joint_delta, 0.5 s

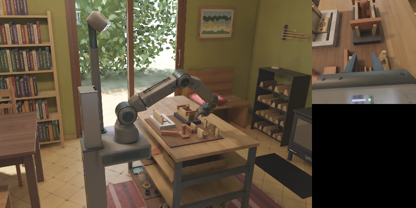R joints 3 57 16 75 -141 -53 -110, 659 219 129, -2 69 -72, 100 2 -1, 38. Torso joints 571. Base. Camera -319 -1431 863, 34 88 -32, 94 -35 1

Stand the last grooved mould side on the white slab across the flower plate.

R504600444288489373525500 T499 B500500500
